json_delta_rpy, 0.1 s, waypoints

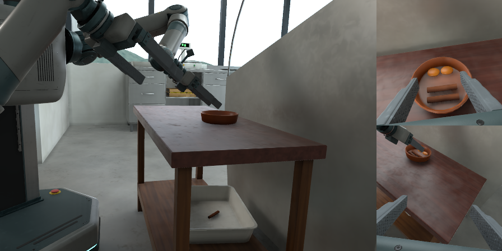R 615 0 622, 25 78 -57, 97 -24 9, 128. L 573 434 525, 55 57 -61, 71 -70 -1, 84. Camera 1011 -559 625, -47 86 -17, 87 48 3

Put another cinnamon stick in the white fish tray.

{"right": {"position": {"x": 0.6, "y": 0.8, "z": 0.6}}, "left": {"position": {"x": 6.9, "y": 8.4, "z": -15.4}, "rotation": {"roll": 0.0, "pitch": -0.4, "yaw": -0.5}}}
